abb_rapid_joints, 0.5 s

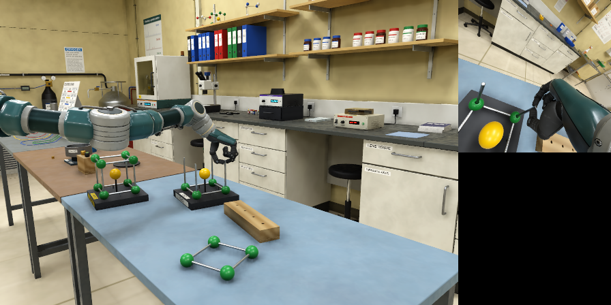R joints 79 36 -76 63 -131 63 -132, 763 -246 131, 7 -1 -100, 96 -27 7, 0, tips 19 35 107, 20 54 108, 7 45 63, -10 43 56, -22 42 51. Torso joints 706. Base. Camera 101 -1274 421, 54 82 -20, 83 -55 -2
MoveAbsJ [79.4,35.5,-75.9,62.5,-130.6,62.9,-132.0], vmax, fine, tool0;
g_MoveTo 0.0;
Set_thumb [18.7,35.0,107.0];
Set_index [19.7,54.1,108.3];
Set_middle [6.8,44.9,62.6];
Set_ring [-10.3,43.1,56.0];
Set_little [-21.9,41.9,51.1];
Set_torso [705.6];
Set_base [0.0,0.0,0.0];

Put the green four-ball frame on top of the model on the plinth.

MoveAbsJ [81.4,37.2,-75.4,64.8,-129.9,66.3,-131.1], vmax, fine, tool0;
g_MoveTo 15.0;
Set_thumb [17.6,25.8,107.8];
Set_index [17.8,67.3,107.7];
Set_middle [6.8,42.7,69.8];
Set_ring [-10.3,40.9,62.2];
Set_little [-21.0,39.7,56.2];
